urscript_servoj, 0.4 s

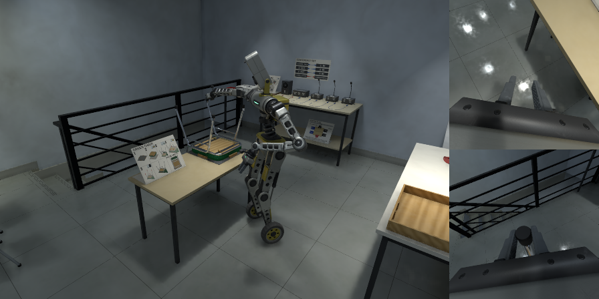R joints -41 83 39 46 -131 33 46, 275 -919 1064, 26 -82 -51, -95 -30 0, 29. L joints -22 55 -19 128 -164 56 41, 328 267 820, 52 -7 -85, -14 -99 0, 34. Torso joints 474. Base. Camera 934 1856 1720, -27 -88 -40, -96 29 0
servoj([-0.7106, 1.4461, 0.6720, 0.7974, -2.2869, 0.5808, 0.8080]) # right
rq_move(188) # right
servoj([-0.3872, 0.9514, -0.3402, 2.2381, -2.8669, 0.9799, 0.7201]) # left
rq_move(177) # left
set_torso([0.474])
set_base([0.000, 0.000, 0.0000])

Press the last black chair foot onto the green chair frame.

servoj([-0.7109, 1.4488, 0.6622, 0.7967, -2.2950, 0.5713, 0.8258]) # right
rq_move(146) # right
servoj([-0.3869, 0.9498, -0.3416, 2.2358, -2.8686, 0.9780, 0.7194]) # left
set_base([0.000, 0.000, 0.0001])
